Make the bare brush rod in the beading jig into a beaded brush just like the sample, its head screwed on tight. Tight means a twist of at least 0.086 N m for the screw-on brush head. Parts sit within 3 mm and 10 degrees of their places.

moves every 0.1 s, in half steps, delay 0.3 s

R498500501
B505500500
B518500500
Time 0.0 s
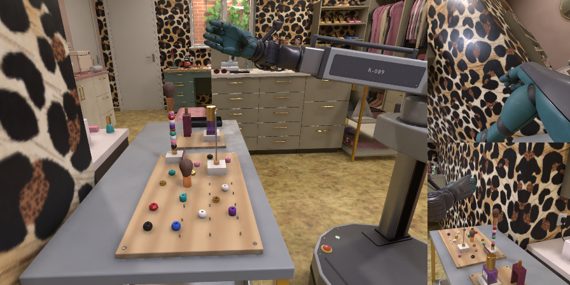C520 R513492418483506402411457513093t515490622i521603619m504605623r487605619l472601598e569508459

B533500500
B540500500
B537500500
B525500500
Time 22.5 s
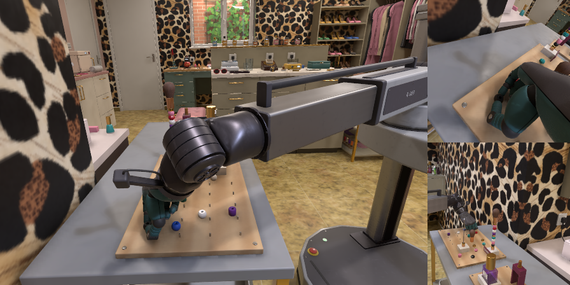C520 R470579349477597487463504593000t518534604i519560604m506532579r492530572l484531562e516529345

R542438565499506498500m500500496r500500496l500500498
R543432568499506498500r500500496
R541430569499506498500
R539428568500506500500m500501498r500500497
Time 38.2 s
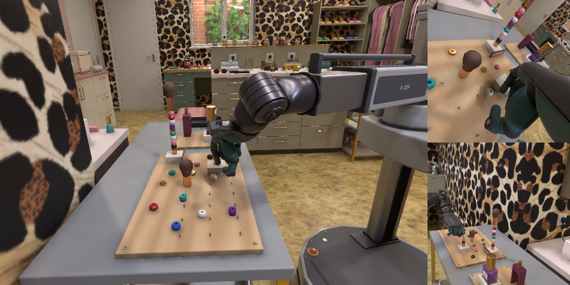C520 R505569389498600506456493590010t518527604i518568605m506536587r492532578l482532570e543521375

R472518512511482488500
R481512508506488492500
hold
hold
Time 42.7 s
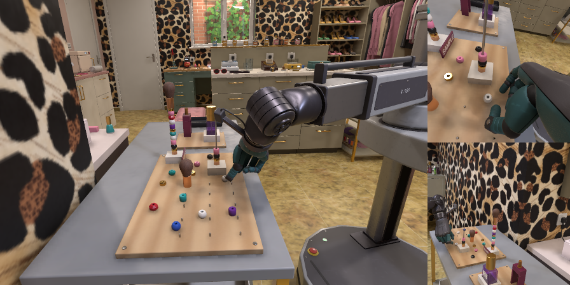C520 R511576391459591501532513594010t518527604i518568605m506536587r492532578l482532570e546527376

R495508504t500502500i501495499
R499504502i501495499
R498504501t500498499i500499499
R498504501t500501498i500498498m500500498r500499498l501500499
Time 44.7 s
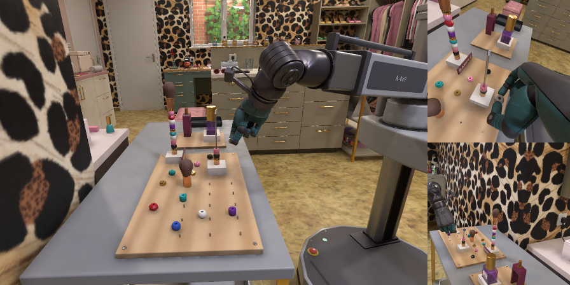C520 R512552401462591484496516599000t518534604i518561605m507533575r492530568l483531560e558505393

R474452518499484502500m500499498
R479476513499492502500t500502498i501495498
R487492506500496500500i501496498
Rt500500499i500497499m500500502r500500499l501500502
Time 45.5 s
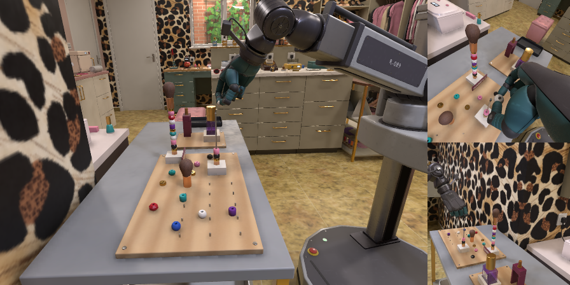C520 R506534407467591475473516595000t518533604i518561605m507532573r492529566l483530558e555492402

R496500501
R492502500r500500501l501500502
R489502499
R487502500
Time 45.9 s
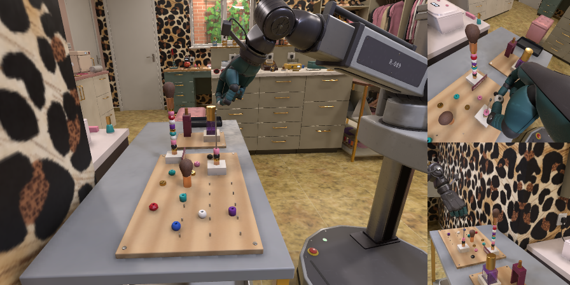C520 R506534407467591475473516595000t518533604i518561605m507533577r492529569l482531561e555492402

R487502500
R487504500
R491506498
R494510500
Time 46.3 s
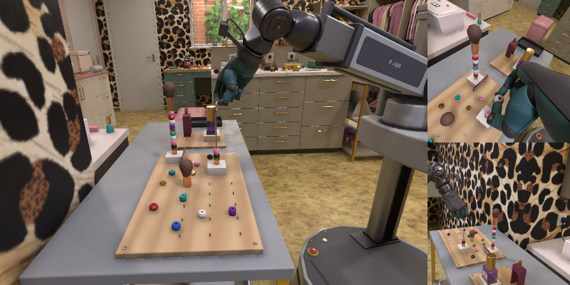C520 R504534407467591475473516595000t518533604i518561605m507533577r492529571l483531562e553493402

R498512501
R499512502
R499512502
R498512501
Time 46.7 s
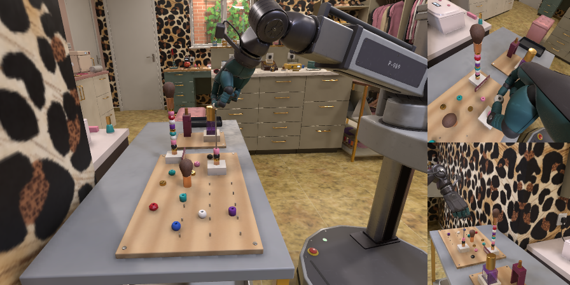C520 R502536407467591475473516595000t518533604i518561605m507533577r492530571l483531562e552494401

R498508501
hold
hold
R499518502
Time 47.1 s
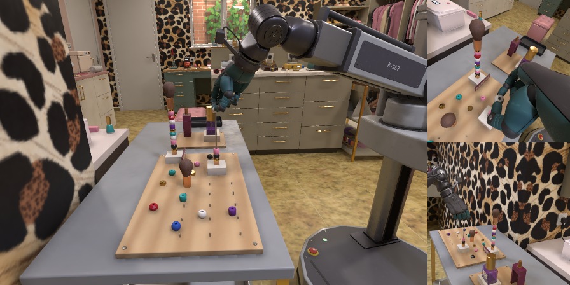C520 R502538407467591475473516595000t518533604i518561605m507533577r492530571l483531562e552496401

R498536501
R498556501
R498568501
R499574502
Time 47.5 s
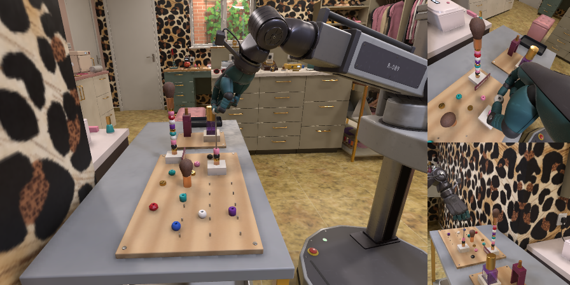C520 R502542407467591475473516595000t518533604i518561605m507533577r492530571l483531562e552499402

R499570502r500500499
R501556502i500499500
R500540500t500499500i500501500r499500500l499500500
R498522501r499500500l499500500
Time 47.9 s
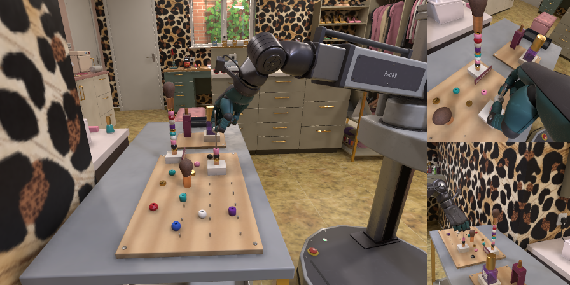C520 R502555407467591475473516595000t518533604i518561605m507533577r492530571l483531562e553511402

Rt500498500i500501500r501500500l501500500
Ri500501500r501500500l501500500
Rt500497500i499503500
Rt500495501i499506501m500501503r499500502l500500502
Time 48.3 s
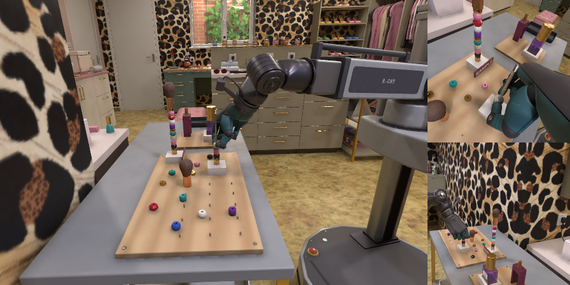C520 R502562407467591475473516595001t518532604i518562605m507533577r491529571l482531562e553515402

Rt499497500i499505500r499501503l500501504
Rm500501503l500501504
R502498501m500501503r500501503l500502504
R514484504499502498500m500501503r500501503l500501502
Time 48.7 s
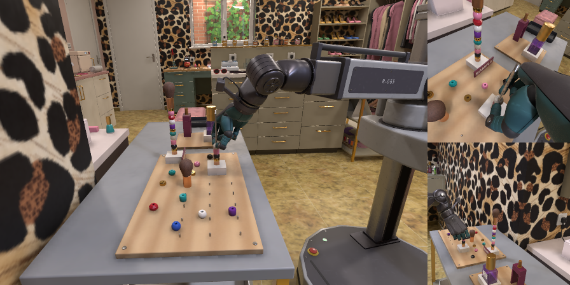C520 R502562407467591475473516595008t518528604i518566606m507534579r492530572l482531563e553515402

R528466508501502496500m500501503l500501502
R537440512502504493500m499501503r500500502l500500502
R539418511502506491500m499501503l500500503
R528408508501508489500
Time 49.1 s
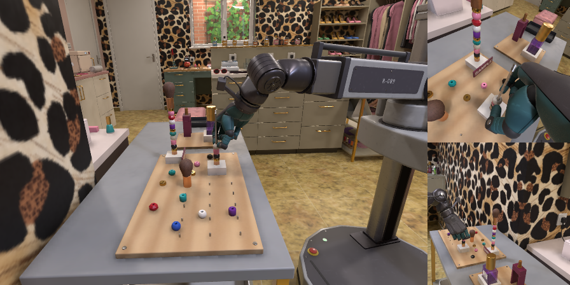C520 R504560407467591475474517595009t517527604i517568605m507535583r491531576l482532567e555512402

R512412505502508487500m500501502
R494426500503508489500
R478444496501508489500
R458464492501506489500
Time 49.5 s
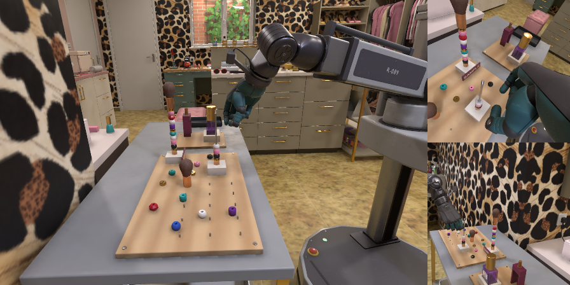C520 R512541409473594478480517596010t517527604i517569605m506536586r491531578l482532570e557497402

R440480489503506489500
R420500484503508489500
R407516482502510487500
R400532480504512484500
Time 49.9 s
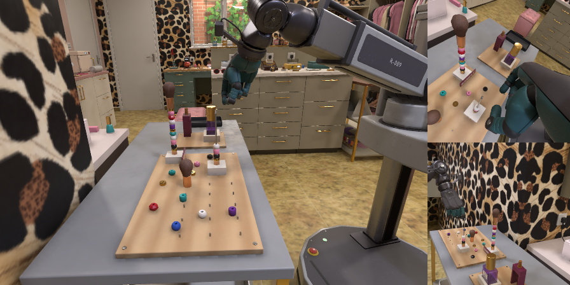C520 R505533408479596480486517597010t517527604i517569605m506536586r491531578l482532570e545488399

R404546480504512484500
R418558483502510487500
R434566488500510487500
R454578493501508489500
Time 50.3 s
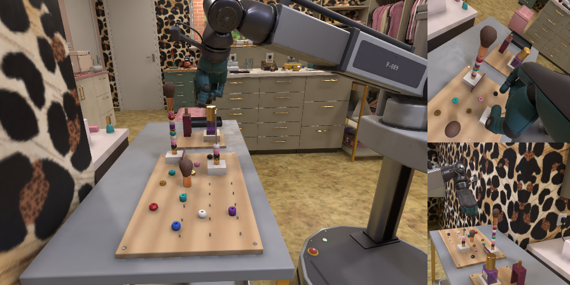C520 R488537404487598483495516599010t517527604i517569605m506536586r491531578l482532570e519491392

R472588496501508489500
R490594501502506491500
R499594504502504493500
R504578505
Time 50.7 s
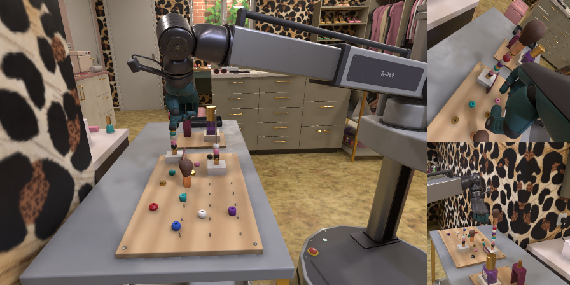C520 R476552402496599485503515599010t517527604i517569605m506536586r491531578l482532570e503504389

R503558503
R502530501
hold
R499500502
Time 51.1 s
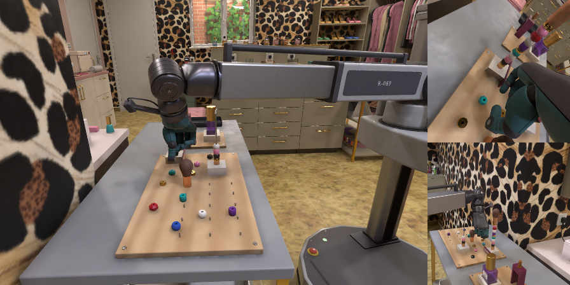C520 R476570403500599486506514599010t517527604i517569605m506536587r491531578l482532570e502518389

R499500502
R498502501
R494514500
R486526502t500502500i500498500
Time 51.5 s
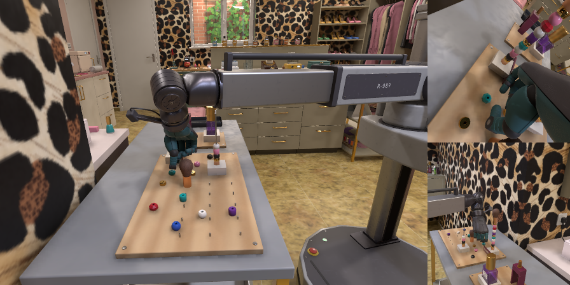C520 R476573403499599486506514599010t517527604i517569605m506536587r491531578l482532570e502520389

R486530502t501505500i501495499
R488526502i501495499
R494518500t500503500i501495499
R498510501i501495499
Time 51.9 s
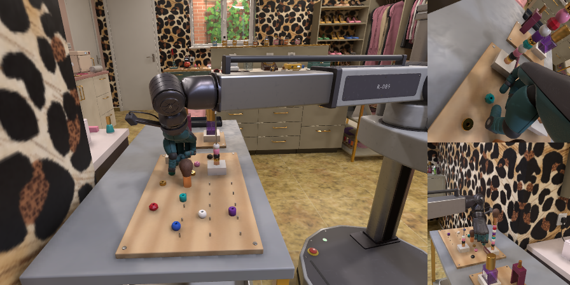C520 R474577403499599486506514599007t517529604i518567605m506536587r491531578l482532570e500523389

Ri501495499
R501504502t500499499i500499499r500500499
Rt501503498i500497498m500499497r500499497l501500498
Rt501506497i500495497m500498496r500499496l501499496
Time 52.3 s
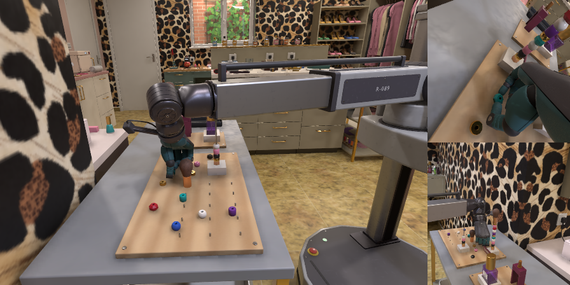C520 R473579403499599486506514599003t517532604i519561604m506537587r491531578l482532570e499525389

R498502501m500498496r500499496l502499496
Rm500498496r500499496l502499496
R498500501t500503499m500498496r500499496l501500496
R498490501t500502499i501495498m500499496r500499496l501499496
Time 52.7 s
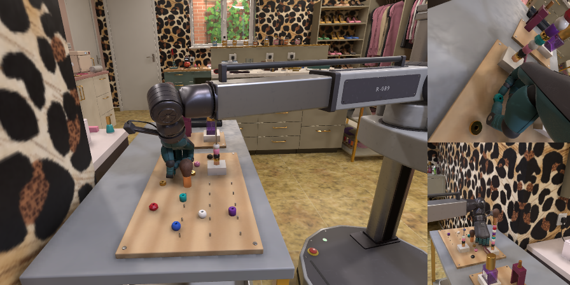C520 R473580403499599486506514599000t518533603i518561604m506535584r491530576l482532567e499526389

R499474498m500499496r500499496l501499496
R500448494498498499500m501499496r500499496l501500496
R501426489496494499500i500496499m501499496r500499496
R504408486494488500500m500499496r500499496
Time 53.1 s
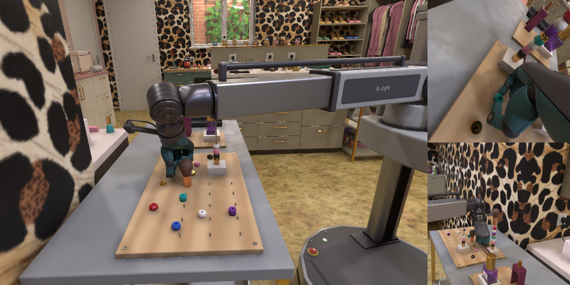C520 R473577403499599486506514599000t519533604i519561604m506533578r492529571l484530561e499523389

R511398488494484500500m500499496r500500496l500500499
R524398495494482500500m500500496
R536404502491482498500
R553412511491482498500
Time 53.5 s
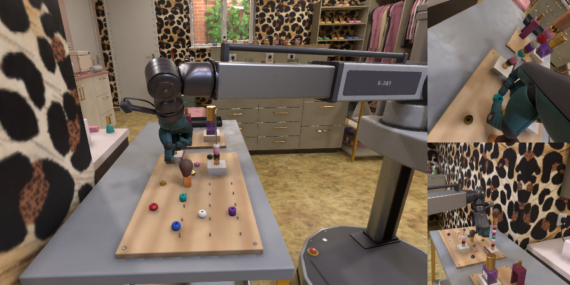C520 R474562400500599483500517599000t519533604i518561604m507532574r492528567l484531558e502507388

R567422522491482498500m500500499r500500497
R579436529493484498500
R584448531493488498500
R581468528496492499500
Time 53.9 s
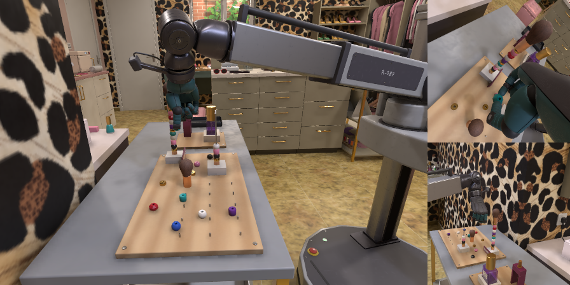C520 R483542400503597478487523597000t519533604i518561604m507532571r492528566l484531557e514490393

R574486524
R553500518
R528510510
hold
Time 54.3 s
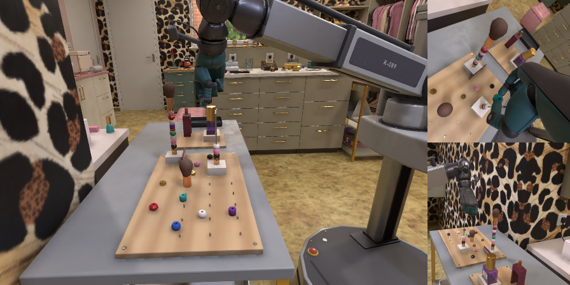C520 R500533406505596474479527594000t519533604i518561604m507532570r492528565l484531557e532484400

hold
hold
Rt499502497i501497498r500501498
hold
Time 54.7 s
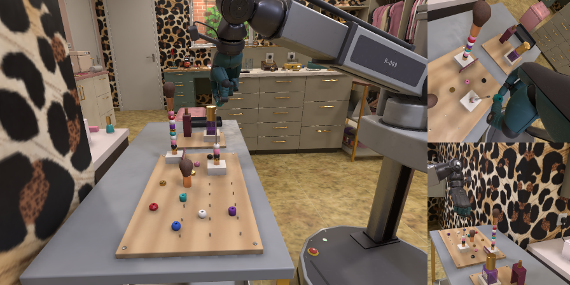C520 R506534407505596474480526594000t519533604i518561604m507532570r492528565l484531557e535485401

R496502499
R491502498
R489502499
R489502499
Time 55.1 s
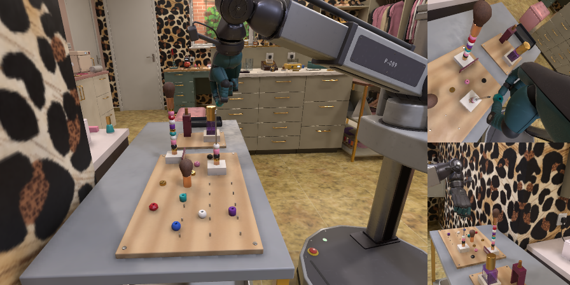C520 R506534407506596474480526594000t518533603i519562604m507532570r492529565l484531556e535485401

R489504499
R492506500
R494508502
R498510501
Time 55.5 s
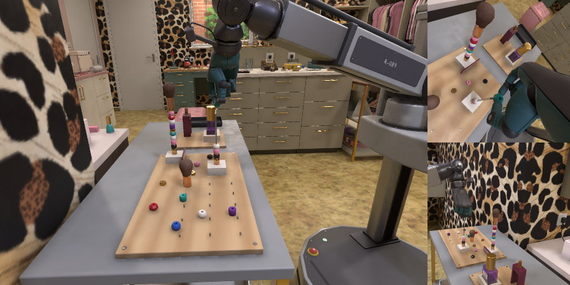C520 R504535407506596474480526594000t518533603i519562604m507532570r492529565l484531557e533486401

R498510501
R498510501
R499510502
R501510502
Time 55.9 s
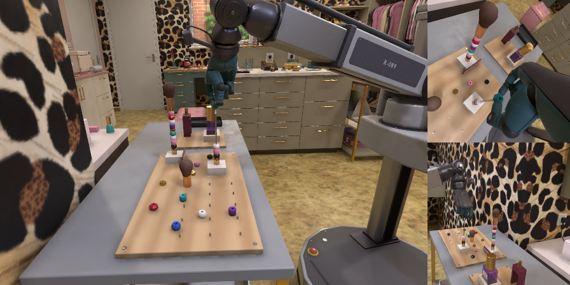C520 R503536407506596474480526594000t518533603i519562604m507532570r492529565l484531557e533487401

hold
R498502501
hold
hold
